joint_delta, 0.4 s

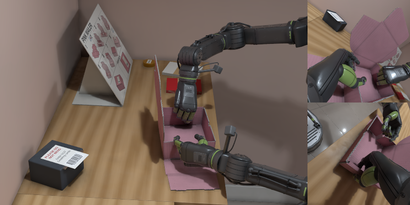R joints 73 31 -76 85 83 -73 -42, 521 -101 28, 14 -28 -95, 0 96 -28, 0, tips 17 35 123, 20 53 122, 7 44 65, -10 42 60, -21 40 52. L joints 34 47 -52 95 121 -13 18, 539 89 73, 5 -98 -17, -100 -6 3, 28, tips 15 -17 124, 15 -77 125, 6 -43 74, -10 -41 66, -22 -39 59. Torso joints 351. Base. Camera 748 1317 872, -7 -87 -48, -100 7 3

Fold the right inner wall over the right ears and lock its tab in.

R497507503500503502495500t502527488i499488495m500501497r500501497l500501499 L500500499499500499501499t500499500i499501501m500500500r500500499l500500500 B500500500
